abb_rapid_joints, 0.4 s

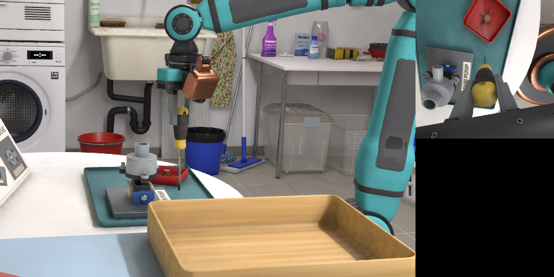R joints 16 -13 119 1 75 -127, 491 -123 898, -1 1 -100, -94 -35 0, 31. Camera 874 1430 1217, -27 -94 -22, -96 27 5
MoveAbsJ [16.3,-13.2,119.1,0.7,74.6,-126.9], vmax, fine, tool0;
g_MoveTo 31.1;

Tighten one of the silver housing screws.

MoveAbsJ [12.0,-11.7,111.2,-0.2,80.5,-143.3], vmax, fine, tool0;
g_MoveTo 22.9;
